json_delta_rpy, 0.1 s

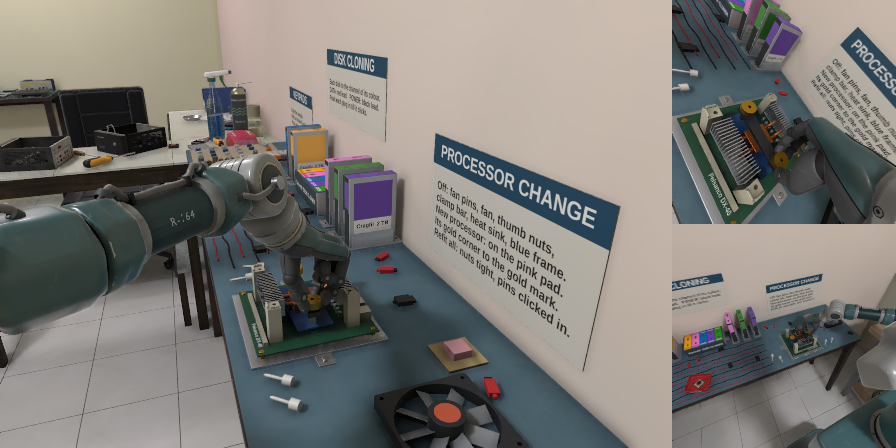R 556 -202 67, 1 0 -100, 91 42 1, 16, tips 12 32 124, 25 63 125, 5 63 125, -10 43 56, -22 42 51. Base. Camera 372 -772 429, 34 86 -38, 93 -37 -1

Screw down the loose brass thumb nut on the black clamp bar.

{"arm": {"position": {"x": -0.9, "y": 0.8, "z": 0.3}, "rotation": {"roll": 0.1, "pitch": 0.0, "yaw": -6.6}, "grip": 0.01, "thumb": {"thumb_x": -0.2, "thumb_y": -0.9, "thumb_z": 1.1}, "middle": {"middle_x": 0.0, "middle_y": 0.0, "middle_z": 1.0}}}
